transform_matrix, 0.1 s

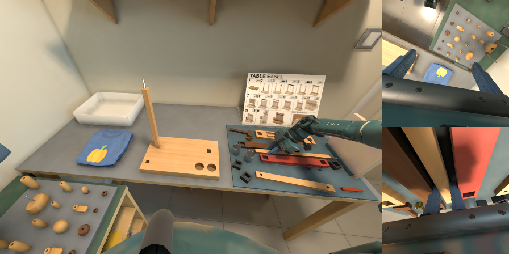R 489 -457 24, 15 48 -87, -96 28 -1, 19. L 290 300 409, 0 0 -100, 0 100 0, 110. Base. Camera 112 -14 575, 74 -13 -66, -17 -99 0
right matrix: -0.241 -0.959 0.147 0.489 -0.833 0.282 0.476 -0.457 -0.498 -0.008 -0.867 0.024; gripper: 0.019
left matrix: -1.000 -0.001 0.000 0.290 -0.001 1.000 0.000 0.300 0.000 0.000 -1.000 0.409; gripper: 0.110
base: 0.000 0.000 0.000

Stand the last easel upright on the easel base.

right matrix: -0.240 -0.960 0.142 0.489 -0.832 0.279 0.479 -0.458 -0.500 -0.004 -0.866 0.024; gripper: 0.000
left matrix: -1.000 -0.001 0.000 0.290 -0.001 1.000 -0.001 0.300 0.000 -0.001 -1.000 0.409
